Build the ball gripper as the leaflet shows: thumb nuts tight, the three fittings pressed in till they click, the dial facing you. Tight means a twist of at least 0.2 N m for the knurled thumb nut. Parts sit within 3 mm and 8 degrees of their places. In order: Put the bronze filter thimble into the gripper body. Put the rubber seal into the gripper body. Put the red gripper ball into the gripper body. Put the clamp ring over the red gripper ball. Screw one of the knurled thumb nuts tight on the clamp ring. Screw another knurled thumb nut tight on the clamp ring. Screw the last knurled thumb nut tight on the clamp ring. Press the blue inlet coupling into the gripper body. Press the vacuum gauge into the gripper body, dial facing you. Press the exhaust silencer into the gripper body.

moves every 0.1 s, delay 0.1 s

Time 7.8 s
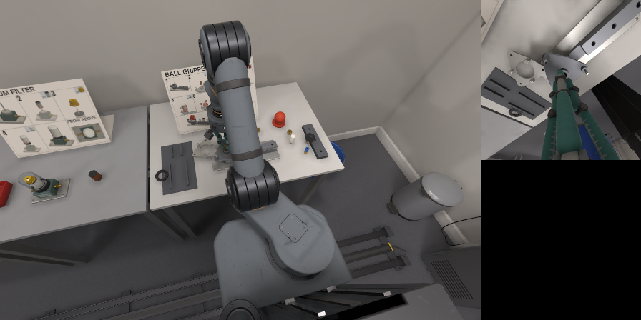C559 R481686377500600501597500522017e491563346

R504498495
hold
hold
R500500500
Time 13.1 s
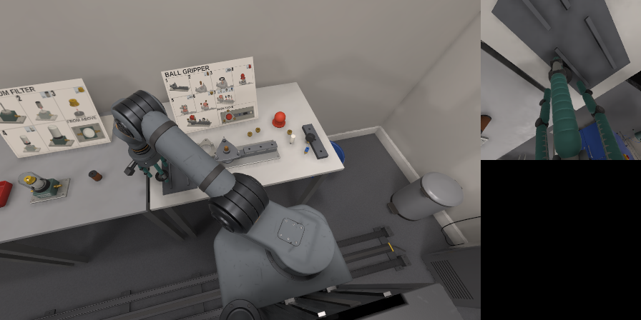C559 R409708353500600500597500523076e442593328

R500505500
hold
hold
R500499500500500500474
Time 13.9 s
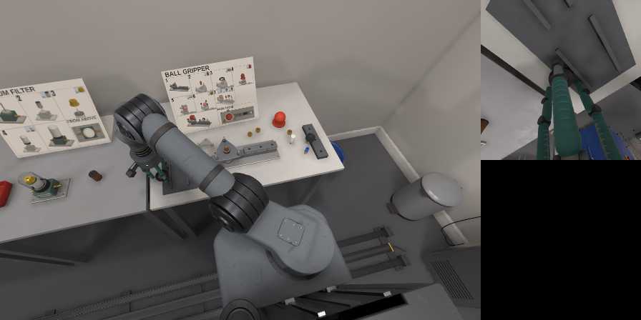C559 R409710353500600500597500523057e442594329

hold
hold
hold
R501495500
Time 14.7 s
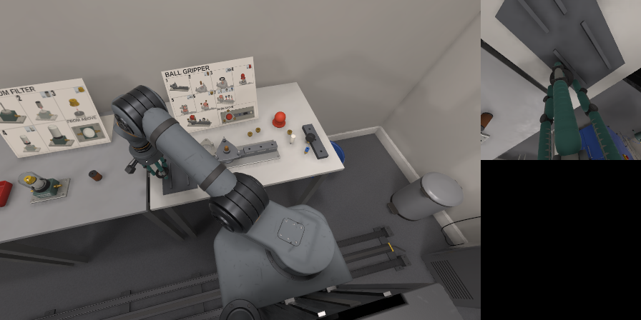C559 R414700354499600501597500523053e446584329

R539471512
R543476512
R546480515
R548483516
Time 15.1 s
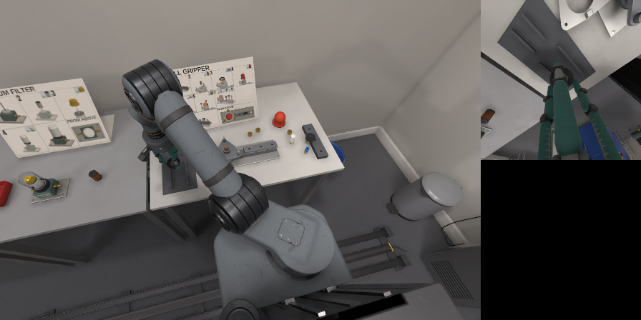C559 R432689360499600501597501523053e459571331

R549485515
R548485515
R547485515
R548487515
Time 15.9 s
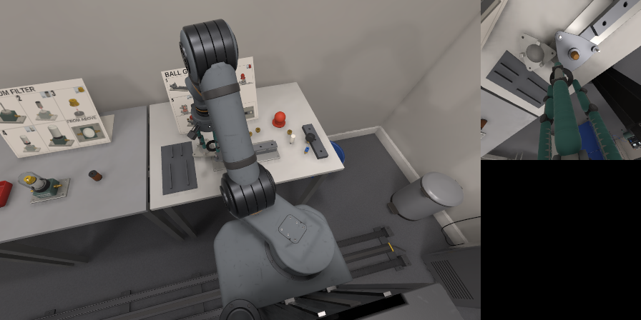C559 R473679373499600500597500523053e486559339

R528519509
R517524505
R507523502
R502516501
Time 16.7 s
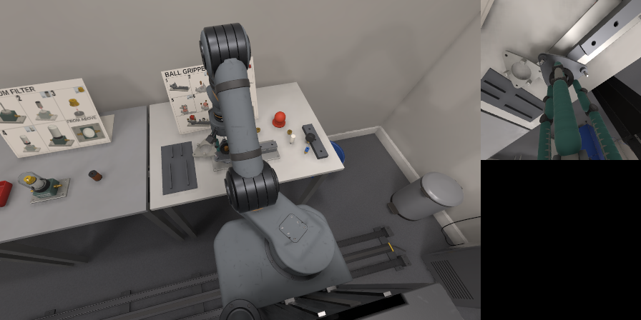C559 R482690376500600500597500523054e490566348

R500501500
R500503500
R500504500
R500504500
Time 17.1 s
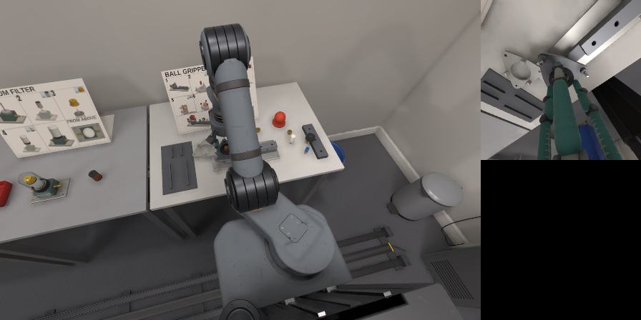C559 R482691376500600500597500523055e490566348

R500504500
R500505500
R500505499
R500505500
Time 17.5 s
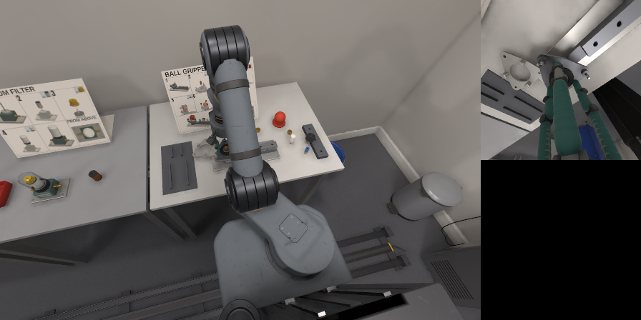C559 R482693376500600500597500523055e490568349

R500505500
R500505500
R500504499
R500500500
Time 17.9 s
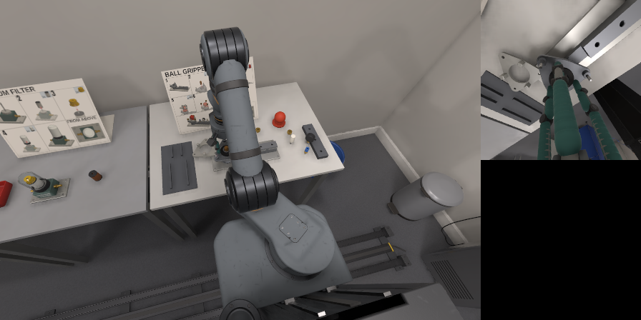C559 R482695376500600500597500523055e489569351

hold
hold
hold
hold
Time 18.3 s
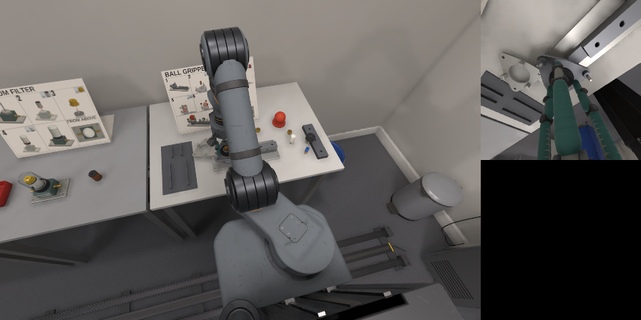C559 R482695376500600500597500523055e489569350

hold
R500500500500500500513
hold
hold
hold
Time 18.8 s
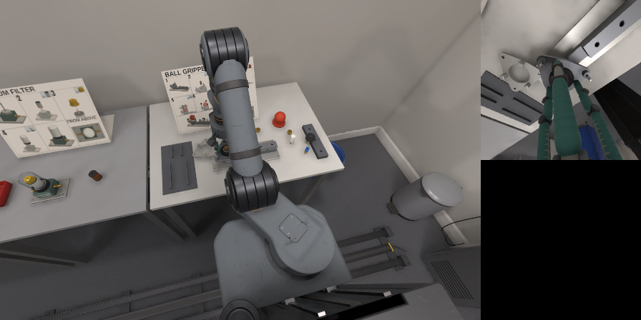C559 R482695376500600500597500523068e489569350

hold
hold
R500498500
R501489500
R504479503
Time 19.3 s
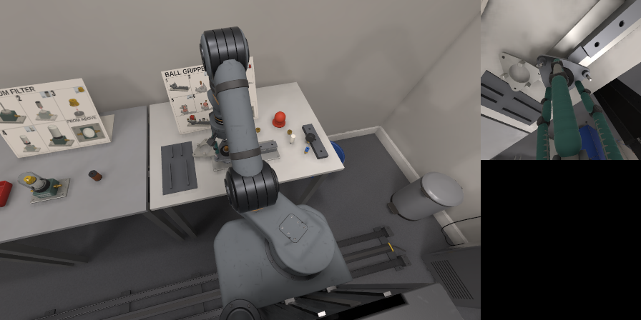C559 R482691376500600500597500523068e490567349

R511473509
R519473516500500500512
R528479524
R535488530499500500500
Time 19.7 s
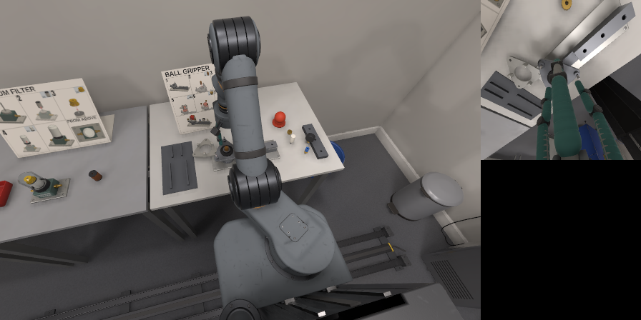C559 R490681383500600501597500523072e497561347

R539496533
R539502533
R539505533
R539507533
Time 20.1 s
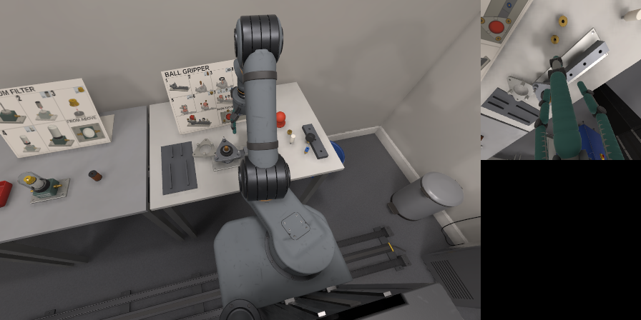C559 R507681397500600499597500523080e510566356

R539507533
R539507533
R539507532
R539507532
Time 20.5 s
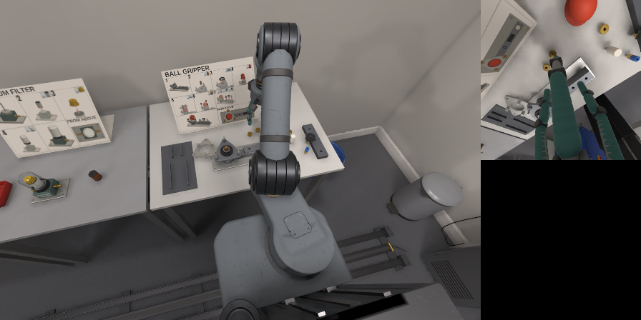C559 R524684411500600499597500523080e522575366

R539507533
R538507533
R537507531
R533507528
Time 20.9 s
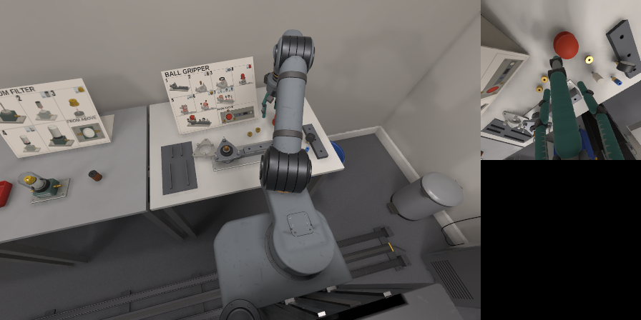C559 R542688426500600499597501523080e535587374

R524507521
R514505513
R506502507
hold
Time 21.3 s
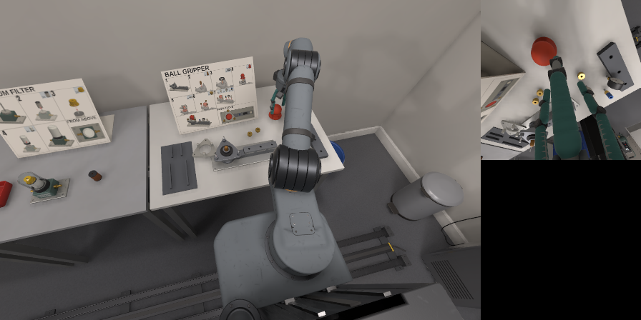C559 R547689431499600499597501523080e540596377

R500500501
hold
R499500502501500500500
R497500509505500499500
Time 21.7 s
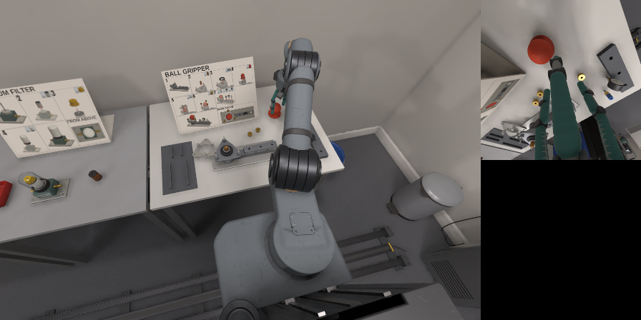C559 R547689432500600500597500523080e540596377

R495500517509500499500
R492499522512500499500
R492499524513500499500
R492500522511500499500
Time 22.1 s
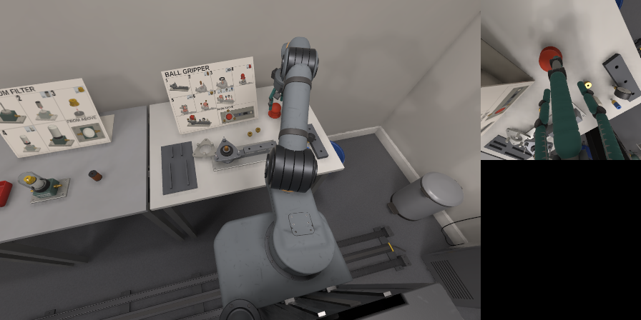C559 R545689441501599516597495522080e537592376

R495501517509500500500
R498500509505500500500
hold
R499499501
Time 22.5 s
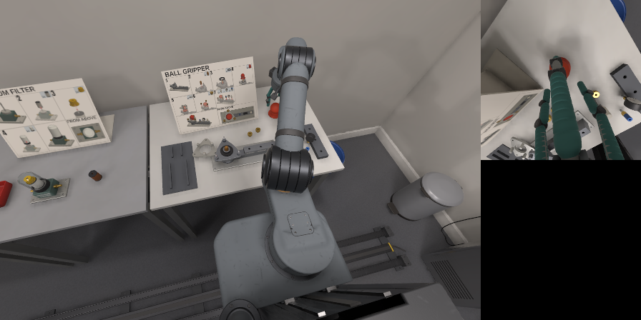C559 R543690445502597524597493522080e535592375

hold
hold
R500510502
R500519504
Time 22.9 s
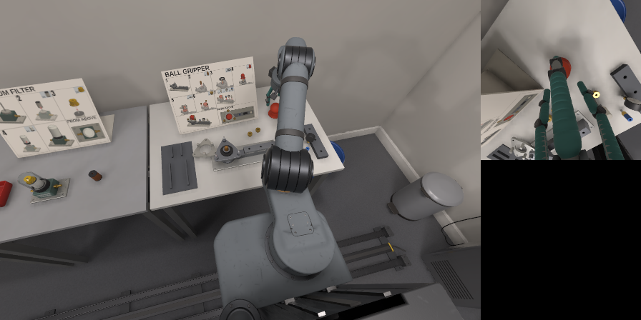C559 R543692446502597524597493522080e535593376

R500524505
R500523506
R501521505
R501518504
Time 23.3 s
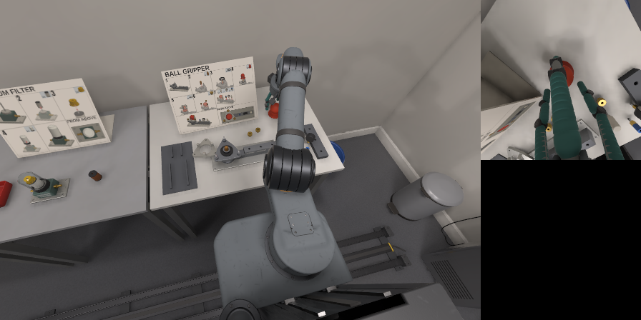C559 R543701448502597523597493522080e536603378

R500511503
hold
hold
R500499499500500500471
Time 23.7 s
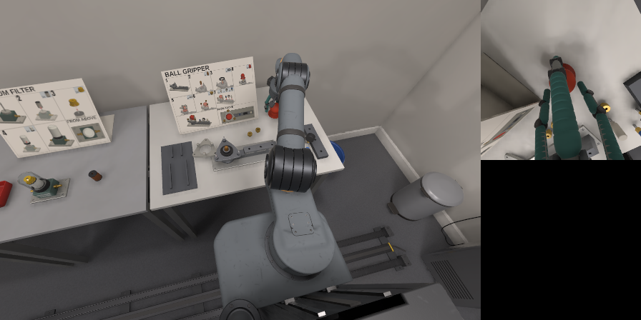C559 R543704448502597524597493522080e536606379

hold
hold
hold
R500500500
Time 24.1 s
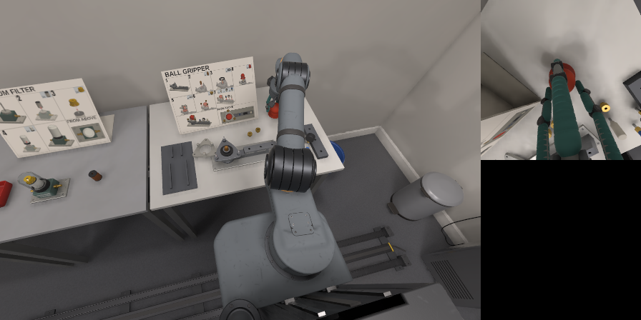C559 R543704448502597524597493522057e536605379

hold
hold
hold
R500499500
R499491499
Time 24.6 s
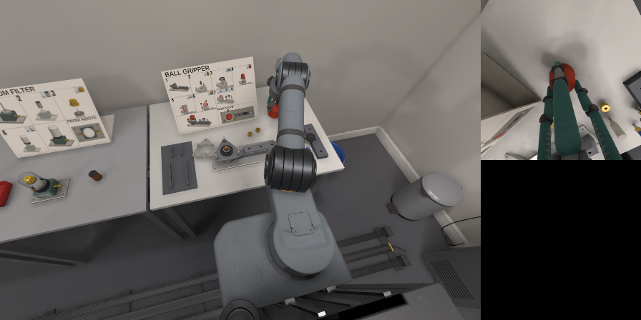C559 R543703448502597524597493522055e536605379

R496480496
R490472488
R483470480500500500500
R476473472
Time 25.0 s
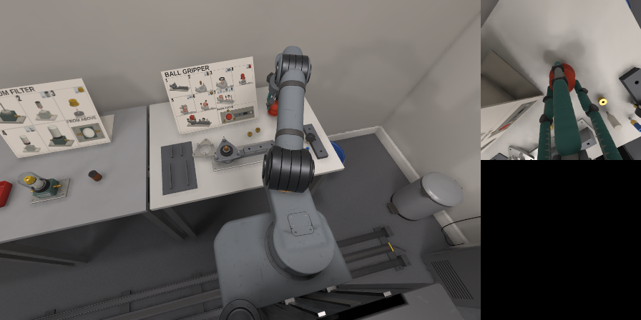C559 R539693444501597525597493522055e532592375

R471478466
R468483463e472467477
R468487462
R467490461
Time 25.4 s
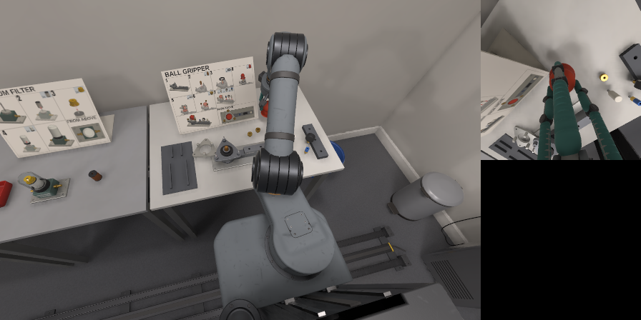C559 R528686430501597525597493522055e521576365

R468491461
R468492461
R467492462
R467491462
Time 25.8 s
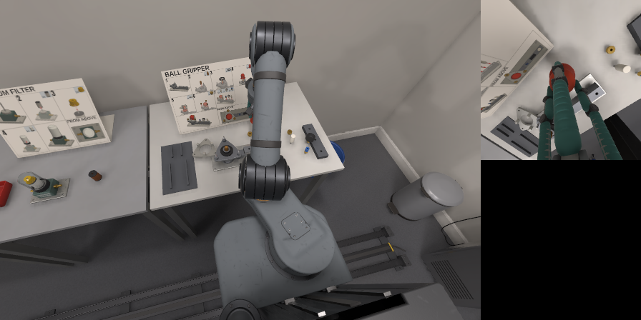C559 R514682413501597525597493522055e510566354

R467491462
R467491462
R467492462
R468493462
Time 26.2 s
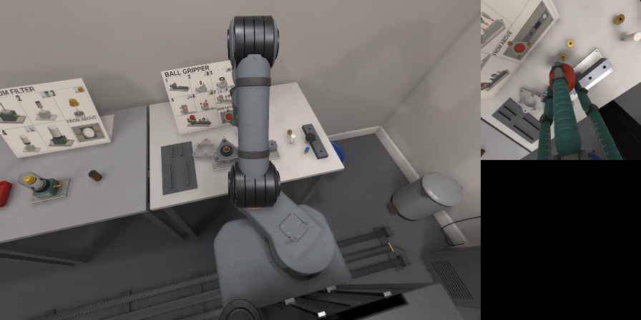C559 R499678397502597525597493522055e499559341

R468494462
R470496464
R473500469
R481505478
